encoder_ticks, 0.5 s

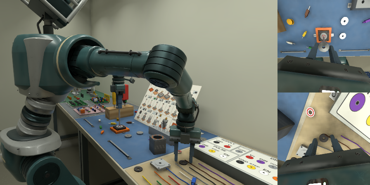R joints 62 91 -92 108 80 -63 -10, 313 -468 20, -2 0 -100, 51 -86 -1, 44. L joints 82 12 -87 102 82 -93 60, 377 -27 146, 1 -1 -100, -49 -87 0, 36. Torso joints 390. Base. Camera -302 -791 386, 73 66 -16, 67 -74 1
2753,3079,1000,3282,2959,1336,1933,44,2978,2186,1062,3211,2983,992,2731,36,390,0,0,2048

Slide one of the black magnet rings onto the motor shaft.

2743,3069,994,3272,2952,1352,1937,44,2921,2185,1015,3189,2915,1042,2718,32,390,0,0,2048
